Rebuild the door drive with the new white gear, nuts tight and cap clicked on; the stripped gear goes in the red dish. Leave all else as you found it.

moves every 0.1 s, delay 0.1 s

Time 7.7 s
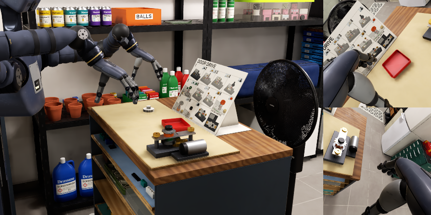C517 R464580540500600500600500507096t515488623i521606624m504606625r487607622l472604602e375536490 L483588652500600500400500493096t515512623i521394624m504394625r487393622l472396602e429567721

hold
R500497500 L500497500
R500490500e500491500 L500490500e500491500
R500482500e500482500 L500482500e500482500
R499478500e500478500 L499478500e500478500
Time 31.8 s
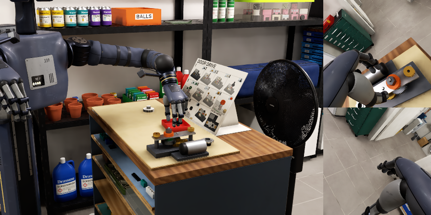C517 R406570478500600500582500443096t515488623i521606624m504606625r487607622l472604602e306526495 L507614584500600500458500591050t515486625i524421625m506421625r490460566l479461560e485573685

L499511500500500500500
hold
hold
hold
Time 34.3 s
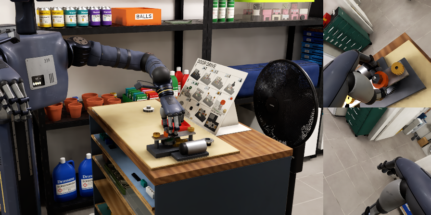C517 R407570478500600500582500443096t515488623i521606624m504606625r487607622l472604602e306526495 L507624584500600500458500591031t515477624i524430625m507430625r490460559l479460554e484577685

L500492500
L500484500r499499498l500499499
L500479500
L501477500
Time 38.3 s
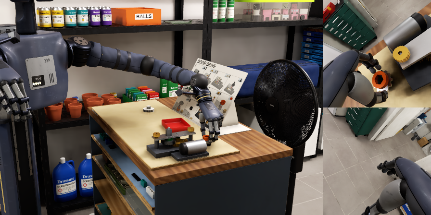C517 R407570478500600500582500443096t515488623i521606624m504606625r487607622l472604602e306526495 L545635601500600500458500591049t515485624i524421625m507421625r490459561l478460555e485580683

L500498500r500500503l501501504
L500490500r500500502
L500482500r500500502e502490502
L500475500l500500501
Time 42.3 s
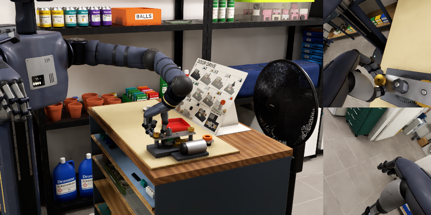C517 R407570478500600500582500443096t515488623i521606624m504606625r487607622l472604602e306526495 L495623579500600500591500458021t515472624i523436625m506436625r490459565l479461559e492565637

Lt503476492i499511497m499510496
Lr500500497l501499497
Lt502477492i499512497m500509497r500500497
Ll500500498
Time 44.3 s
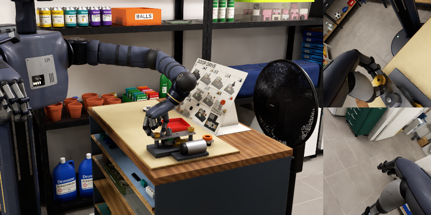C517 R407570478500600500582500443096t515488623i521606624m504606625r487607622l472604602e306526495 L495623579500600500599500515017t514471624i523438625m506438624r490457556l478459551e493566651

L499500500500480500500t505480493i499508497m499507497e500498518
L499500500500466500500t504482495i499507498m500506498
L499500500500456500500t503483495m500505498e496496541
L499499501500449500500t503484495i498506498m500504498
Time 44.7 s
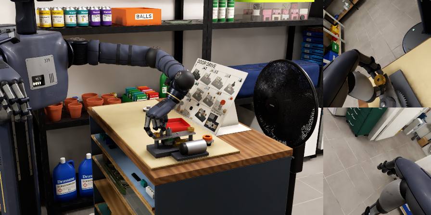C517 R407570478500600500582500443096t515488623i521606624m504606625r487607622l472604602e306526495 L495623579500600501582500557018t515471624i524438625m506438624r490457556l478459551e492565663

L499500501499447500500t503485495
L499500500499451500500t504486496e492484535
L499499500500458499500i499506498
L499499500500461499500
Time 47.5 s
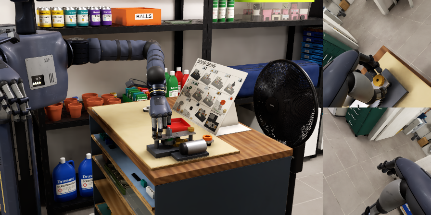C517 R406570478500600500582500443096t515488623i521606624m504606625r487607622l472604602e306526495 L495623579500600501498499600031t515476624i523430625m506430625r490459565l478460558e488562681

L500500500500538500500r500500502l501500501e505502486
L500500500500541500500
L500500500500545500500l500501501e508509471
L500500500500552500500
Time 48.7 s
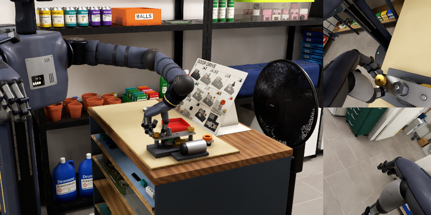C517 R407570478500600500582500443096t515488623i521606624m504606625r487607622l472604602e306526495 L495623579499600500591501460021t515474625i524437625m506437625r490459566l479461560e492565638

Lt500495499i500502500m501500500r500500499
Lt500489498i499504499m500503499r500500497l501499498
L500500500500500500500t500489497i499504498
L500500500500496500500r500500497l501500497
L500500500500487500500t500489497i499506498m500504498r500500497l500500497e502498507
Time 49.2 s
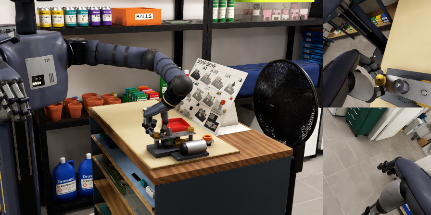C517 R407570478500600500582500443096t515488623i521606624m504606625r487607622l472604602e306526495 L495623579499600500591500458019t515472624i524437625m506438625r490459564l479460558e492566638

L499500501500474500500t500490498r500500497
L499500501500460500500t501490498m500504499r500500497l500500498
L500500500500450500500t502490498r500500497l500499498e502501543
L500500500500445500500t503488497i499506499m500504499l500499498
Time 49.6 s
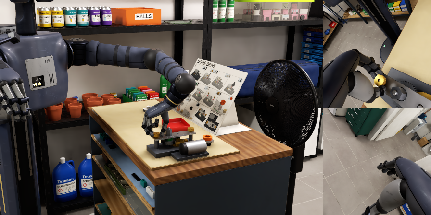C517 R407570478500600500582500443096t515488623i521606624m504606625r487607622l472604602e306526496 L495623579500600500600500503019t514472624i523438625m506438625r490460560l479460555e493566650

L500500501500443500500t503486496m500505498r500499497l500499498
L500500501499442500500t503485496i499508498m500506498l500499498e493495554
L500500501499445500500
L499500501499452500500r499499499l500499499e492485535
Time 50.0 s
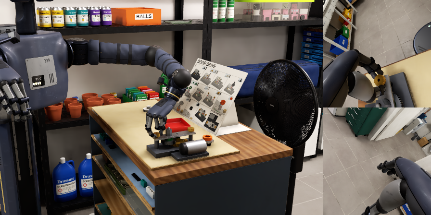C517 R407570478500600500582500443096t515488623i521606624m504606625r487607622l472604602e306526495 L495623579500600501564500577018t514471624i524438625m506438625r490459557l478459552e491564672

L499500500500457500500t504486496
L499500500500461499500
L499500500500464499500
L498500501500466500500
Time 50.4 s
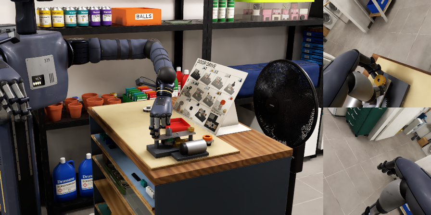C517 R407570478500600500582500443096t515488623i521606624m504606625r487607622l472604602e306526495 L495623579499600501506499600018t514471624i524438625m506438625r490458556l478458551e489558680

Re501500500 L498500501500465500500e498510505
Re501500500 L498500500500462499500t505486496m499507497r500499499e499526501
L499500500500458499500e500535492
L499500500501455499500
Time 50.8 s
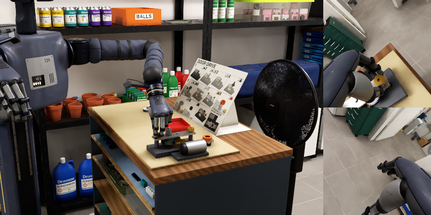C517 R407570478500600500582500443096t515488623i521606624m504606625r487607622l472604602e306525495 L495623579499600500453499588018t514471624i524438625m506438625r490458556l478458551e488567680

L499500500501451499500
L499500499501454499500
L499500499501464499500
L499499500501477499500t502493499i499505499m500504499
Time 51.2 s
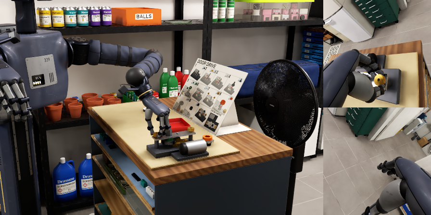C517 R407570478500600500582500443096t515488623i521606624m504606625r487607622l472604602e306525495 L495623579499600499409499540018t515470624i524438626m505438625r490457556l478458551e491572668

L499499500501489499500t500499500i500501500m500501500
Lt500501500i500499500m500499500
Lt500502500i500497500m500497500
L499500500501505500500t500503500i500496500m500497500
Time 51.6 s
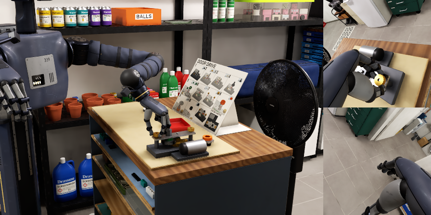C517 R407570478500600500582500443096t515488623i521606624m504606625r487607622l472604602e306525495 L495623579500600500403500526021t515472624i524436626m505436626r490457556l478458551e491573664

L500500500500514500500t500505500i500493500m500494500r500501502l500501501
L500500500500526500500t500503500i500495499m501494499r500501504l501502503
L500500501500540500500m501496499l501502506
L501500501500547500500m501499500r500501506l500500504e492487536
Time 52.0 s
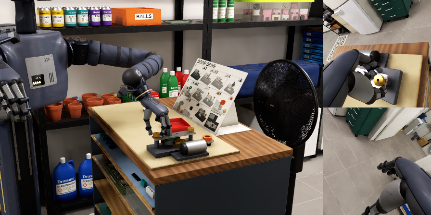C517 R406570478500600500582500443096t515488623i521606624m504606625r487607622l472604602e306525495 L495623579499600501415499552031t514476624i524430625m506430625r490458559l478460553e489572673

L501500501499545500500t501501500r500500504l500500502e494477527
L500499500499542500500r500499503l500500502e497471517
L501499500500540500500r500500502
L502499500499537500500e500490501
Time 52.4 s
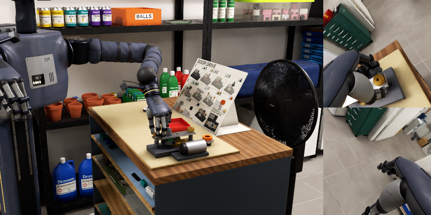C517 R406570478500600500582500443096t515488623i521606624m504606625r487607622l472604602e306525495 L495623579500600501465499594032t515477624i524429625m507429625r490458564l478460557e488562681

L501500500499535501500l501500501
L501500501499536501500r500501501
L500500500500539500500e505503486
L500500500500541500500r500501501l500501501
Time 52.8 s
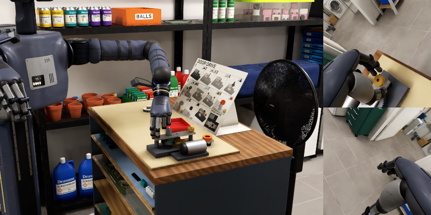C517 R407570478500600500582500443096t515488623i521606624m504606625r487607622l472604602e306526495 L495623579499600500518500598033t515477624i524429625m507429625r490460565l479460559e489562678

L500499499500545500500r500500501
L500501500500551500500e509509461
L500501500500557500500
L500500499500559500500e506503446
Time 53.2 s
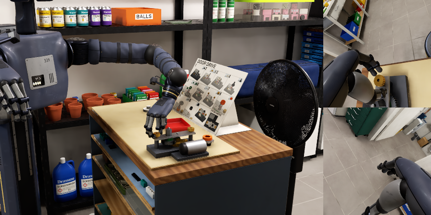C517 R407570478500600500582500443096t515488623i521606624m504606625r487607622l472604602e306526495 L495623579500600500578500563033t515477624i524429625m507429625r490460566l478461559e493566662

L499500499500557500500
L500500500501555500500e500496447
L500500501501548500500t500493500i500506500m500507500
L500499500501536499500t500499500i499501500m500501500
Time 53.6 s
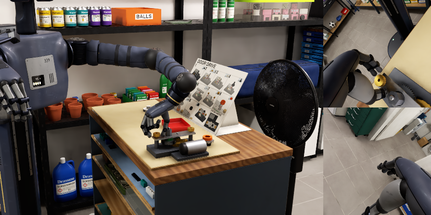C517 R407570478500600500582500443096t515488623i521606624m504606625r487607622l472604602e306526496 L495623579499600499599501485032t515477624i524429625m507430625r490460566l478461559e493565642

L500500501501523499500t500494499i499502500m500503499r500500499l501500499
L501500501501511499500t500490497i499503499m499504498r500500497l501500497
Lt501486497i499506499m499506498
Lr500500497l501500497
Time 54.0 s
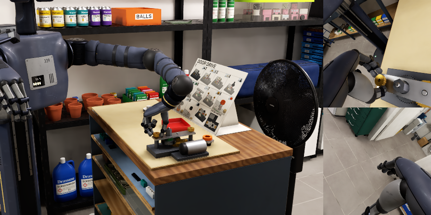C517 R407570478500600500582500443096t515488623i521606624m504606625r487607622l472604602e306526496 L495623579499600500590501457022t515472624i523434625m506435624r490460564l479461557e492565637

Lt501488497i500504499m500503499r500500497
L498500501500495500500t501488497m500504499r500500497l501500498
L498500501500486500500i500505499r500500497l500500498
L499500501500474499500r500500497l500500498e503499519
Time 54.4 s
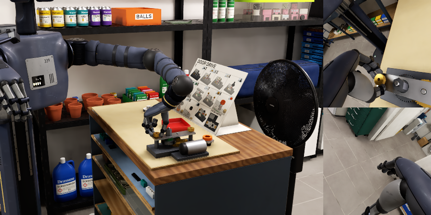C517 R407570478500600500582500443096t515488623i521606624m504606625r487607622l472604602e306526496 L495623579499600500592501462019t515471624i523436624m506437623r490460561l479461555e492566639

L499500501500460499500t501487496i499503499l500499498
L499500501500449500500t502486496i499504499m500503499r500499498
L499500501500443500500m500504499l500499499e500503551
L498499501500441500500l500499499
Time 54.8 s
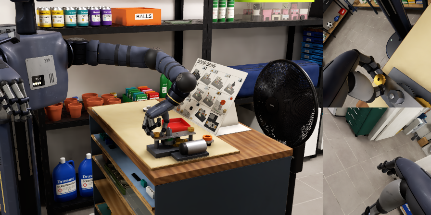C517 R407570478500600500582500443096t515488623i521606624m504606625r487607622l472604602e306526495 L496623579500600501597500523018t514470624i523436624m506437624r490460558l479460552e493566655

L498500500499441500500t504487497i499505499r500499499e493493555
L498500500499444500500
L498499500499451501500r499499499l500499499e492486535
L498500500499457501500
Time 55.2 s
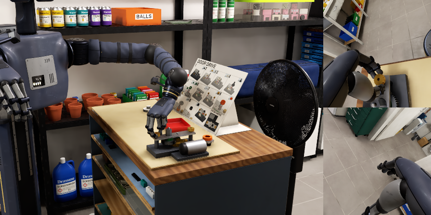C517 R407570478500600500582500443096t515488623i521606624m504606625r487607622l472604602e306526496 L495623579500600501549499587018t514470624i523436625m506437624r490459557l479459552e490562675

L498500499499460500500
L498500499499462500500r500498499
L498500500499465500500
Re499500500 L498500499500465500500e498510505
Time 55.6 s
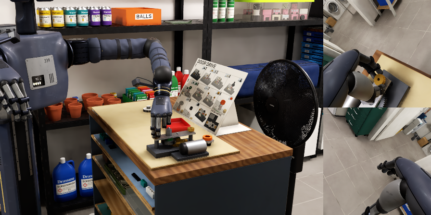C517 R407570478500600500582500443096t515488623i521606624m504606625r487607622l472604602e306526496 L495623579500600501494499600018t514470624i523436625m506437624r490457556l478458551e488558681

L498500499500461500500e499526500
L498500499499457500500e500534494
L499500499499454499500
L499500499500451499500
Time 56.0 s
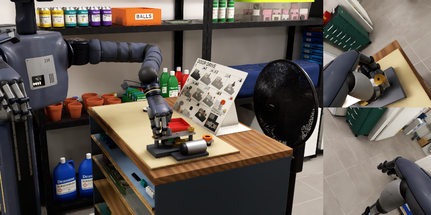C517 R407570478500600500582500443096t515488623i521606624m504606625r487607622l472604602e306525496 L495623579499600501440499580018t514469624i523436625m506437624r490457556l478458551e489569678

L499499498500454499500
L499499498499463499500
L500500499499476500500t502493498i500503499m500503499
L500500499500488500500t501499500i500501500m500501500
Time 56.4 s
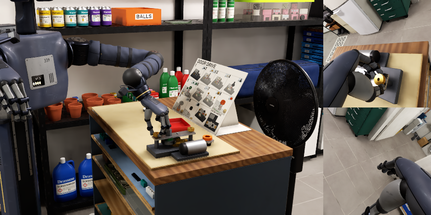C517 R407570478500600500582500443096t515488623i521606624m504606625r487607622l472604602e306525495 L495623579500600500405500532018t514469624i523436625m506437624r490457556l478458551e491573666

Lt500501500i500498500m500499500
L500500499500500500500t501502500i500497500m500497500
L500500499500505500500t501503500i500496500m500496500
L500499500500514500500t501503500m500496500
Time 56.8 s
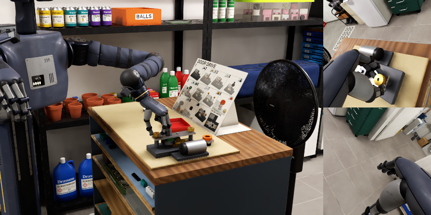C517 R407570478500600500582500443096t515488623i521606624m504606625r487607622l472604602e306525495 L495623579499600500404499527023t514472624i524433625m506435624r490457556l478458551e491573665

L500499500500526500500t500503500m500498500
L500500501499540500500t500503500i500499500m500498500r500501502l500501501
L500500501499547500500r500502506l501502505e492485536
L500500501499545500500i500499500m501499501r500501504l500502504e494477528
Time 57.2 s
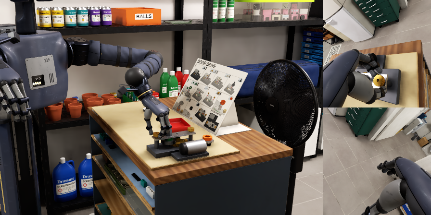C517 R406570478500600500582500443096t515488623i521606624m504606625r487607622l472604602e306526496 L495623579499600501426499567030t515476624i524431625m506431624r490458557l478459551e489570677

L500499500499542501500m501499501r500501506l500500504e497471515
L500499500500540501500r500501505l500501504
L501499500499538500500r500502503l501501504
L501500500499536500500r500500502
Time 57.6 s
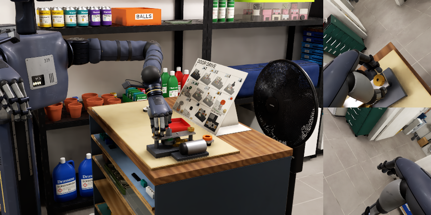C517 R406570478500600500582500443096t515488623i521606624m504606625r487607622l472604602e306525496 L495623579500600502479498598031t515476624i524430625m507430625r490459564l478461558e488562681

L501500500499537500500r500500501e503502492
L500500500499539501500e505502486
L500500500500541501500
L500500499500546500500
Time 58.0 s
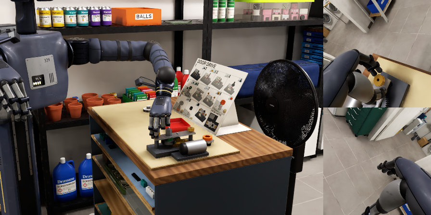C517 R407570478500600500582500443096t515488623i521606624m504606625r487607622l472604602e306525495 L495623579499600500534500594031t515476624i524430625m507430625r490460566l479461559e490563675

L500500500500553500500e509506460
L500500500500557500500
L500499499500558500500
L499500499500557500500e502502447
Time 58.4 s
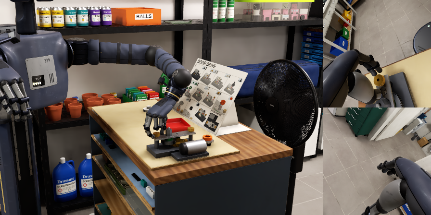C517 R407570478500600500582500443096t515488623i521606624m504606625r487607622l472604602e306526496 L495623579500600500591500542031t515477624i524430625m507430625r490460566l479461559e493566656

L499500500501555500500
L500500501501547499500t500492500i500507500m500505500e498495458
L501500501501535499500t500490500i500510500
L501500501501521499500t500495500i500504500m500506500
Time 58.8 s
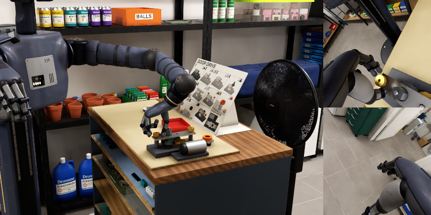C517 R406570478500600500582500443096t515488623i521606624m504606625r487607622l472604602e306526496 L495623579499600499595501470025t515473625i524434625m507433626r490460566l479461559e492565639

L500500500501509499500t500502500i500504500m500506500
Lt500496499i500502500m500501500
Lt500489497i499505499m499502498r500500499l500500499
L500500501500500500500t501487497m499502498r500500497l501500497
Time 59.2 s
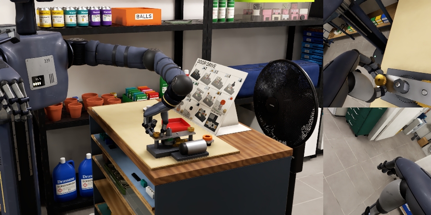C517 R406570478500600500582500443096t515488623i521606624m504606625r487607622l472604602e306526496 L495623579500600500591500458021t515473625i524437626m507437626r490460566l479461559e492565637

L500500501500495500500t500492498i499503499m500501499
L500500501500486500500t501491498i499504499r500500497l501500497
L499500500500473500500t501490497i499505498m500502499r500500497
L499500500500459500500t502489497m500503499l500500498e503502532
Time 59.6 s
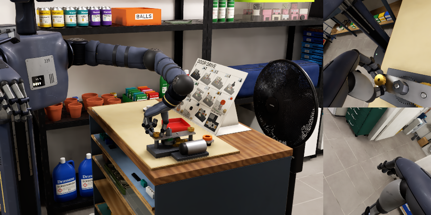C517 R407570478500600500582500443096t515488623i521606624m504606625r487607622l472604602e306526496 L495623579500600500596500471020t514471624i524437626m506437625r490460562l479461556e493566641

L499500501500449500500t502488497i499506498r500500497l500500498
L499499501499444500500t502487497m500503499l500499498e500500552
L499499500499442500500t503485496i499507498m500504499r500499497l500499498
L499500500500441500500t504485496e493492553
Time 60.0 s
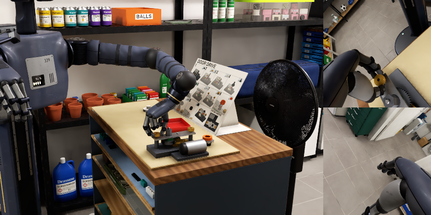C517 R407570478500600500582500443096t515488623i521606624m504606625r487607622l472604602e306525495 L495623579500600501589500545018t513471624i524437625m506437624r490460559l479460553e493566662

L499499500499445500500l500499499
L499499500499453500500r499499499l500499499e492487534
L499500500499458500500
L499499500499461499500
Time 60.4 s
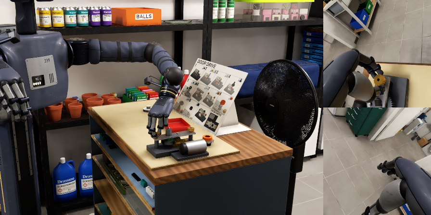C517 R407570478500600500582500443096t515488623i521606624m504606625r487607622l472604602e306525496 L495623579499600501533499594018t513470624i524438625m506437625r490459557l478459552e489561677

L499499500499464499500t505486496r500499499l500499499
L498500500500466500500
Re500500500 L498500500501465500500e499510503
L499500499500461499500e499526499
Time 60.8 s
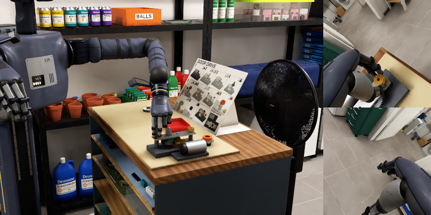C517 R407570478500600500582500443096t515488623i521606624m504606625r487607622l472604602e306525496 L495623579499600501480499598018t514470624i524437625m506437625r490458556l478458551e488560681

L499500499500458499500e501533492
L499499499500454499500
L499499499500450499500
L499499499500455499500
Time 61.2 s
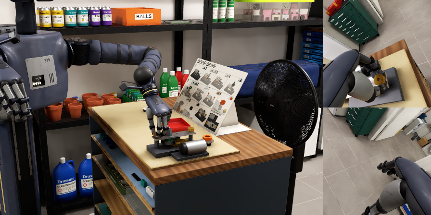C517 R407570478500600500582500443096t515488623i521606624m504606625r487607622l472604602e306526496 L495623579499600500425499566018t515470624i524437625m506436625r490458556l478458551e490571674

L499499499500466499500
L500499499501478500500t502494499i499504499m500503499
L500499499501489500500t500501500i500501500m500501500
Lt500501500i500498500m500498500
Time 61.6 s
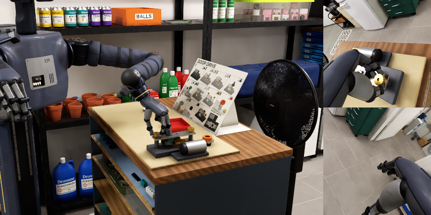C517 R407570478500600500582500443096t515488623i521606624m504606625r487607622l472604602e306525496 L495623579499600500404499527019t514471624i524437625m506436625r490458556l478458551e491573665

Lt500502500i500497500m500497500
L499500500500507500500t500503500i500496500m500496500
L500500500500516500500t501504500i500495500m500496500r500501502l500501501
L500500501500528500500m500497500r500503503l501503503
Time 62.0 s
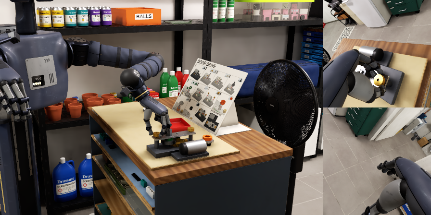C517 R406570478500600500582500443096t515488623i521606624m504606625r487607622l472604602e306526496 L495623579499600500406499533026t514474624i524433625m506432625r490458556l478458551e491573667

L500500501500541500500m500498500r500501506l500501504
L500500501500547500500t500501500r500500504l500501503e492485534
L501500501499545500500r500500503l501501505e494476525
L500500500499541500500r500500502l501501504e497472516
